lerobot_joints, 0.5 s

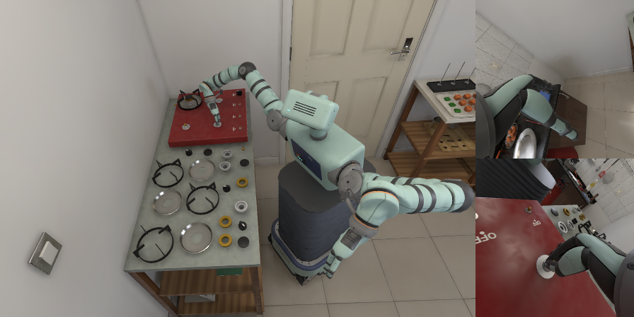R joints 41 122 -81 75 -39 99 16, 264 -617 84, 0 0 -100, 27 96 0, 0, tips 17 36 103, 19 41 103, 6 53 106. L joints 61 133 -19 106 144 -93 59, 397 427 385, 0 0 -100, -97 -25 0, 81, tips 13 10 103, 18 -89 104, 3 -90 105. Torso joints 156. Base. Camera 715 585 1118, -28 -62 -73, -86 50 -9
{"right_j1.pos": 40.6, "right_j2.pos": 122.3, "right_j3.pos": -80.9, "right_j4.pos": 75.2, "right_j5.pos": -38.7, "right_j6.pos": 98.6, "right_j7.pos": 16.1, "right_grip.pos": 0, "right_thumb_x.pos": 17.3, "right_thumb_y.pos": 36.2, "right_thumb_z.pos": 102.9, "right_index_x.pos": 18.7, "right_index_y.pos": 41.0, "right_index_z.pos": 102.7, "right_middle_x.pos": 5.6, "right_middle_y.pos": 52.9, "right_middle_z.pos": 105.9, "left_j1.pos": 61.5, "left_j2.pos": 133.4, "left_j3.pos": -18.9, "left_j4.pos": 106.2, "left_j5.pos": 143.7, "left_j6.pos": -93.4, "left_j7.pos": 59.0, "left_grip.pos": 100, "left_thumb_x.pos": 12.7, "left_thumb_y.pos": 10.3, "left_thumb_z.pos": 103.3, "left_index_x.pos": 17.8, "left_index_y.pos": -89.0, "left_index_z.pos": 104.3, "left_middle_x.pos": 3.5, "left_middle_y.pos": -89.5, "left_middle_z.pos": 105.2, "t1.pos": 156.0, "forward.pos": 0.0, "left.pos": 0.0, "turn_left.pos": 0.0}

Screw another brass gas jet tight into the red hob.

{"right_j1.pos": 40.2, "right_j2.pos": 128.1, "right_j3.pos": -86.2, "right_j4.pos": 83.5, "right_j5.pos": -18.9, "right_j6.pos": 80.1, "right_j7.pos": 33.7, "right_grip.pos": 0, "right_thumb_x.pos": 14.9, "right_thumb_y.pos": 50.7, "right_thumb_z.pos": 96.3, "right_index_x.pos": 17.8, "right_index_y.pos": 37.9, "right_index_z.pos": 101.3, "right_middle_x.pos": 5.0, "right_middle_y.pos": 39.0, "right_middle_z.pos": 99.7, "left_j1.pos": 60.8, "left_j2.pos": 133.3, "left_j3.pos": -18.2, "left_j4.pos": 106.1, "left_j5.pos": 143.7, "left_j6.pos": -93.5, "left_j7.pos": 59.3, "left_grip.pos": 100, "left_thumb_x.pos": 12.7, "left_thumb_y.pos": 10.3, "left_thumb_z.pos": 103.3, "left_index_x.pos": 17.8, "left_index_y.pos": -89.0, "left_index_z.pos": 104.3, "left_middle_x.pos": 3.5, "left_middle_y.pos": -89.5, "left_middle_z.pos": 105.2, "t1.pos": 155.9, "forward.pos": 0.0, "left.pos": -0.1, "turn_left.pos": 0.0}
